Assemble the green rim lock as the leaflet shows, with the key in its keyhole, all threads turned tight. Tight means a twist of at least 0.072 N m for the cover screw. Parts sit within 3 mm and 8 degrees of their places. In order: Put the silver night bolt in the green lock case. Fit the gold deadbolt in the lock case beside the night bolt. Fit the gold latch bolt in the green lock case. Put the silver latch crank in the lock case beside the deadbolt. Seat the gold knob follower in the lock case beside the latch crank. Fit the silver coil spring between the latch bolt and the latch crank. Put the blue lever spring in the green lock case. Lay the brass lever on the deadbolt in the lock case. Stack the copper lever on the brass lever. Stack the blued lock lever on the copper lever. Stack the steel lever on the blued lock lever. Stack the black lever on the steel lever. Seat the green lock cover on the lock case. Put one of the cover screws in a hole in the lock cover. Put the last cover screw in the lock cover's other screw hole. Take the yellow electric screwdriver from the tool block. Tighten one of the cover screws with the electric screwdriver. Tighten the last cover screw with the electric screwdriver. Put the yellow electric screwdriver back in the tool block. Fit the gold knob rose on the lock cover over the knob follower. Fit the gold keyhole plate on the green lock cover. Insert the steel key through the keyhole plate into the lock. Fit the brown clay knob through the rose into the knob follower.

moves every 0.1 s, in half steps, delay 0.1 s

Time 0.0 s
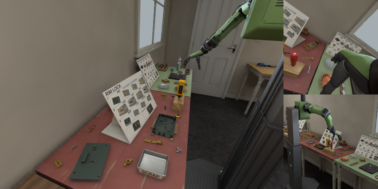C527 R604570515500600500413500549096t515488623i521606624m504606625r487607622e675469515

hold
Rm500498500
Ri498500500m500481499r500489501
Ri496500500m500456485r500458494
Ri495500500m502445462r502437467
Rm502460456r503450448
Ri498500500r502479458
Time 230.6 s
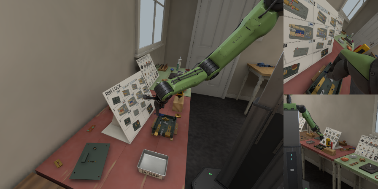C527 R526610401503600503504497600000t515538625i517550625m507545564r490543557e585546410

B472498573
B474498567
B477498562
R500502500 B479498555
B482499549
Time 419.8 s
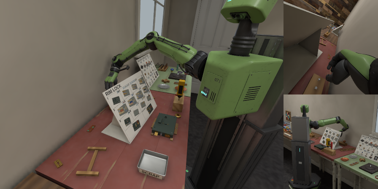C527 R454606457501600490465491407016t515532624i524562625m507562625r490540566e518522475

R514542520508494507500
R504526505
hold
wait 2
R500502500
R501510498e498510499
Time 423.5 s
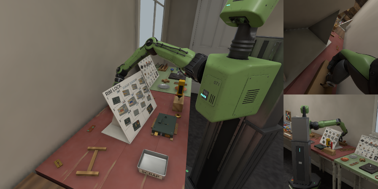C527 R456624460492600503467500406017t515530625i524563625m507562625r490540566e518528476

Rt500507499i500496500m500495500
Rt500507499i500496500m500495500
Rt500506499i500496500m500495500
Rt500502500i500495500m500495500
Rt500499500i500495500m500495500
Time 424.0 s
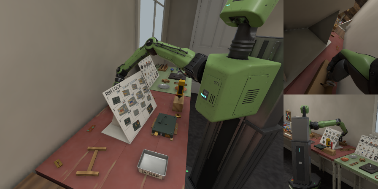C527 R456624460492600502467500406003t515538625i524557625m507554626r490540566e518528476

Ri500495500
Rt501505498i499499499m499498498r500500499
Rt501507498r500500498
Rt500508498i499499499m500499499r500500497
Rt500506499
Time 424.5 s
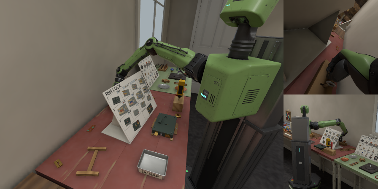C527 R456624460492600502467500406000t515538624i524555625m506551624r490540565e518528476

Rt500505499r500501498
Rr500501498
hold
R501498498
R501490498e502490501
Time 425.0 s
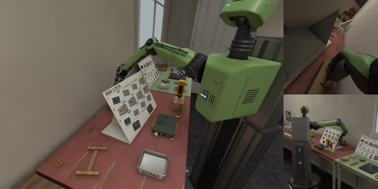C527 R456624460492600502467500406000t515538625i524555626m507551625r490541562e518528476

R500478500e502478501
R500470500e502470501
R503476499e502476501
hold
hold
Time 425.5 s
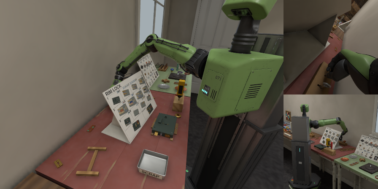C527 R456619460492600502467500406000t515539624i524555626m507551625r490541561e518523476

hold
hold
hold
R498494499500496500500m500500501
R500490500500490500500
R500484500500484500500
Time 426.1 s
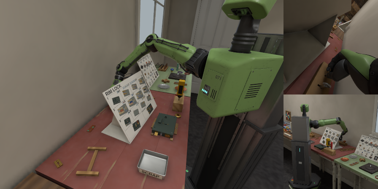C527 R456618460492600502469500405000t515539624i524555626m507552626r490541561e518523476

R500480500500480500500
R500472500500474500500
R499466497500470500500
R492458482497476501500
R482452462496488500500t500504499m500499499
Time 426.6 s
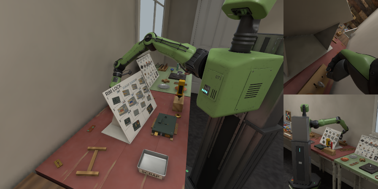C527 R456612460492600500489499401000t515539624i524555626m507552626r490541561e514520472

R475450439493510500500
R470450423490526501500
R471452419487536502500
R475450419485538503500
R479450419485536503500
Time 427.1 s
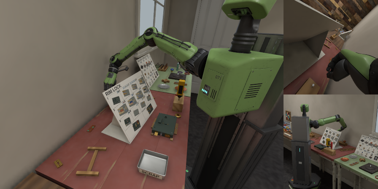C527 R449599442490599494474492404000t514539624i524555626m507552626r490541561e516512472

R484450419484536504500
R489452422484534504500
R495458428484532504500
R501470443486526504500
R502482460492518502500
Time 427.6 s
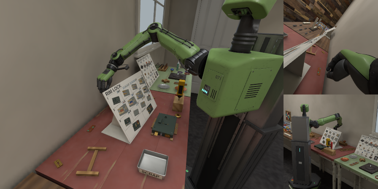C527 R446587421484598485447478418000t514539624i524555626m507552626r490541561e521507473

R502492480495510501500
hold
hold
R500500500
hold
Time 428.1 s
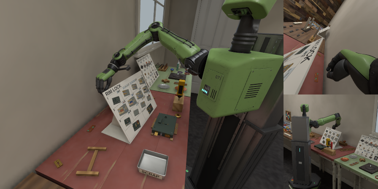C527 R446586419483597483443476421000t514539624i524555626m507552626r490541561e522506473

R501492498e500492500
R500478500e500478500
R500460500e500462500
R500448500e501452498
R501440498e501446498
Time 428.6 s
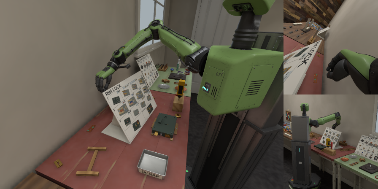C527 R446580419483597483443476421000t514539624i524555626m507552626r490541561e522500473

R503444499e501450498
R502448501e500452500
R503452502e500452500
R502452501e500452500
R503452499e500452500
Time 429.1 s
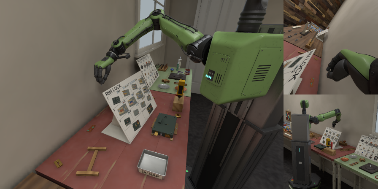C527 R446567419483597482444476421000t514539624i524555626m507552626r490541561e522487473

R503460499e500456500
R502472501e499466502
R502490501
hold
hold
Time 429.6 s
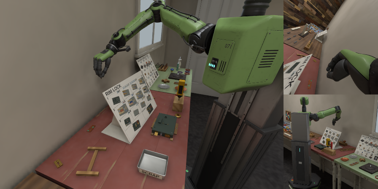C527 R446560419483597483443476421000t514539624i524555626m507552626r490541561e522480473

hold
hold
B499500500
B492500502
R500498500 B480500504
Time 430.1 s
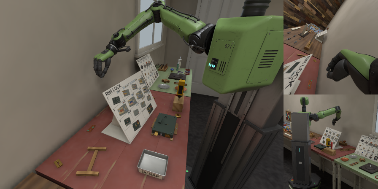C527 R447560419483597483443476421000t514539624i524555626m507552626r490541561e522480474

Rt502504499i499496499 B466500507
B454500509
B444500511
B437499513
B433499514
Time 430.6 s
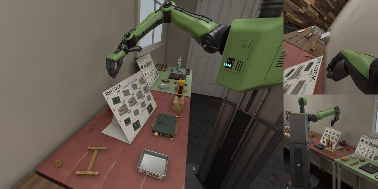C527 R468560421483597482446476419000t515539625i524555626m507552626r490541561e542480478

B432499514
B434499512
B438499513
B445499511
Rt500504499 B454500508
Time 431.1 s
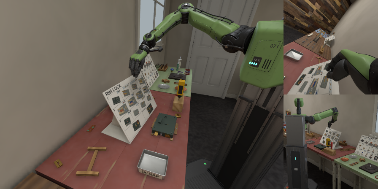C527 R497559425484597481450476417000t515539625i524555626m507552626r490541561e568480485

B466500506
B479500504
hold
hold
hold
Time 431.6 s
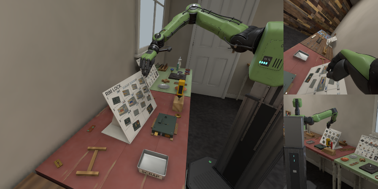C527 R506560427484597481451476416000t515539625i524555626m507552626r490541561e576480488

hold
hold
hold
hold
hold
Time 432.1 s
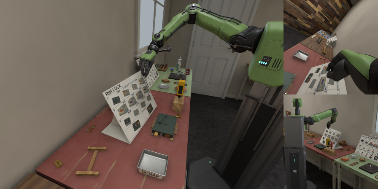C527 R506560427484597481451476416000t515539625i524555626m507552626r490541561e576480488

R507522500496506502500
R520546502494512503500
R534572505490520506500
R543584506487526506500
R553592505487530506500
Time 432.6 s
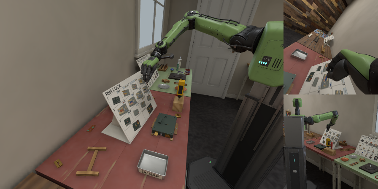C527 R512575427477595477440468427000t515539625i524555626m507552626r490541561e580494497

R558590503490534506500
R564582500494536503500
R569576500496536500500
R571568501498536496500
R572564502499536495500
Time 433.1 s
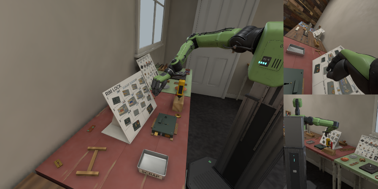C527 R529595428470593481420464451000t515539625i524555626m507552626r490541561e599527506

R573560501501536491500
R574560499502536488500
R574558496503532486500
R569554491504528484500
R556544491502522485500
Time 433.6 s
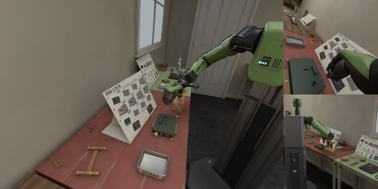C527 R546608428475596490407473473000t515539625i524555626m507552626r490541561e626559498

R540534491501514487500
R524518495
R510508499502502497500
hold
R500500500
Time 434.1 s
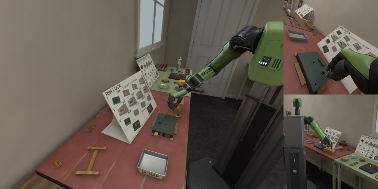C527 R551613427480598492404479479000t515539625i524555626m507552626r490541561e634567491

R503500499498500499500
R509506496499504497500
R518514492500506493500
R524524486501506491500
R524534486501504491500
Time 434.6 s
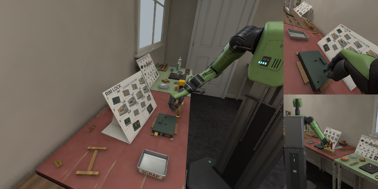C527 R554616426484598493403483483000t515539625i524555626m507552626r490541561e638571487

R515534490
R507528495499500497500
R503518499
R502512501
hold
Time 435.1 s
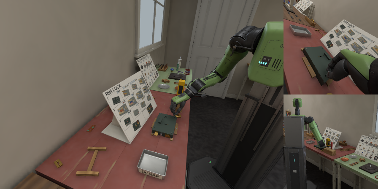C527 R557622424486599493403485483000t515539625i524555626m507552626r490541561e643575481

hold
hold
Rt499504499i499497499
hold
hold
R501506498500498500500
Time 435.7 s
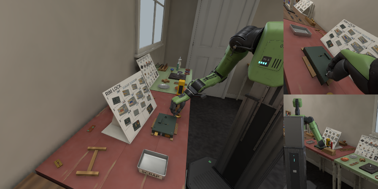C527 R557622424486599493403485483000t514539625i524555626m507552626r490541561e643575481

R503510499
R503510499
R500504500
R498502499
R497502501
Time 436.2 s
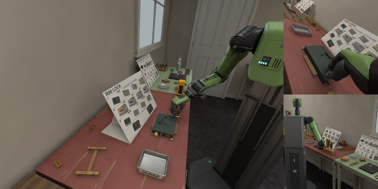C527 R557624424486599493403485483000t514539625i524555626m507552626r490541561e644576480

R497504501
Rt501504499
hold
hold
hold
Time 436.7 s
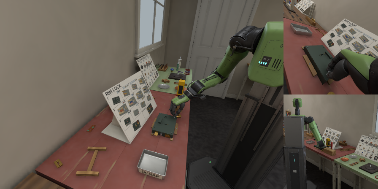C527 R556625424486599493403485483000t514539625i524555626m507552626r490541561e644576480

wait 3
R500502500
hold
R500504500
R500504500
R500506500
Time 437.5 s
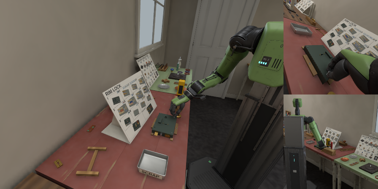C527 R556625425486599493403485483000t514539625i524555626m507552626r490541561e644576480

R500506500
hold
R499502497
hold
R500500500t502504499
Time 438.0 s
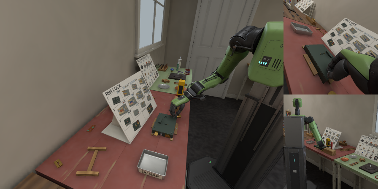C527 R556626424486599493403485483000t514539625i524555626m507552626r490541561e644577479

hold
R500500500
hold
Rt501503499i500497499
Rt500501500i500499500
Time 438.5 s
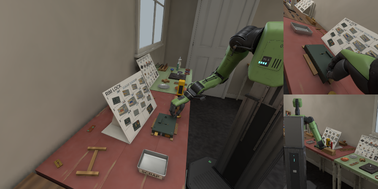C527 R556626424486599493403485482000t515539625i524555626m507552626r490541561e644576479

Rt500499500i500501500m500501500
Rt500498500i499502500m500503500
Rt500496500i500503500m500504500
Rt500495500i500504500m500505500
Rt500491500i500507500m500509500r500500502
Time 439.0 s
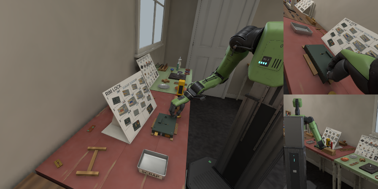C527 R556626424486599492403485483007t515536625i524559626m507556625r490541561e644576479

Ri500504500r500499503
Rt500493499i500502499r500499503
Ri500499499m500501500r500500502
R500500500t500497500r500500502
R500496500
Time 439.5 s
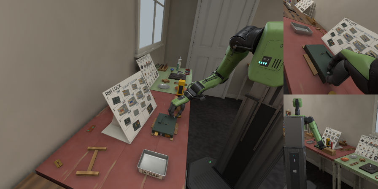C527 R556626424486599493403485482020t515528624i524562625m507563625r490540565e644576479

R500490500t500500501
R500482500t500503500
R500476500500502500500t500504500
R500470500
R500468500500502500500t500502500
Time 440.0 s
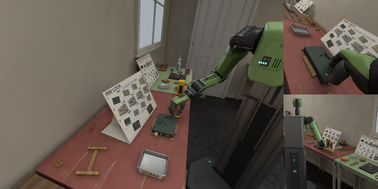C527 R556621424486599493403485484017t515530624i524562625m507563625r490540566e643575482

R500480500500502500500
R500492500
hold
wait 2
R497498501
R496496502
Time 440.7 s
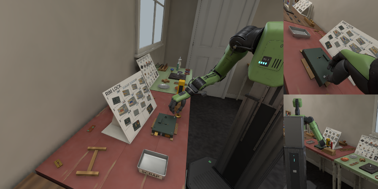C527 R556619425486599493402485484016t515531624i524562625m507563625r490540566e641574483

R494494503499500502500
R490490506498498503500
R483484509499498506500
R475478516498496508500
R453464522493492512500
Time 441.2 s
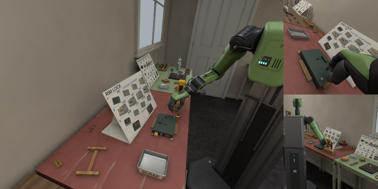C527 R553615427482598491403481483016t515531624i524562625m507563625r490540566e636569489

R433450524488484516500
R416444521487476515500
R409446517486472513500
R410450516486470508500
R417452517486468504500
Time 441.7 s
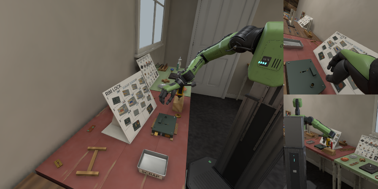C527 R535603431475594477410469469016t515531624i524562625m507563625r490540566e608538506

R423454523490468501500
R428452530491470499500
R431448539492472498500
R437442545495472497500
R443436551497474498500
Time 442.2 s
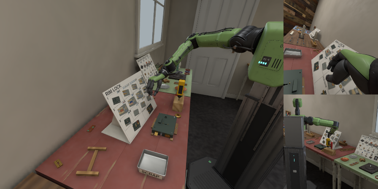C527 R514589439485592463422466447016t515531624i524562625m507563625r490540566e590515504

R449430556497474498500
R457424563497476498500
R466420568498476499500
R475420568497478501500
R484424564497482501500
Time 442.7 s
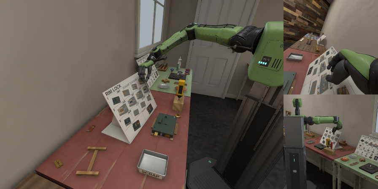C527 R504570455494591459435465433016t515531624i524562625m507563625r490540566e584502500

R493436553497486501500
R499452538500488500500
R501474522
hold
hold
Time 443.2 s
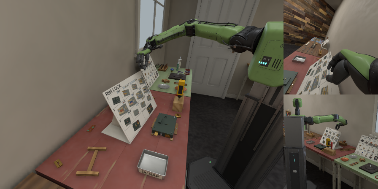C527 R503560464497591458441464428016t515531624i524562625m507563625r490540566e583499499

hold
B503500501
B512500503
B526500506
B539500509
B550501512
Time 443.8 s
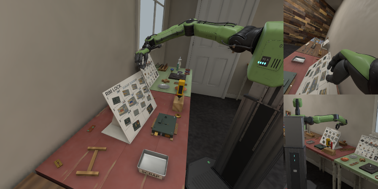C527 R497559460497590457441464427016t515531624i524562625m507563625r490540566e573499495

B559501515
R499500497 B565501516
B567501515
B566501517
B562501516
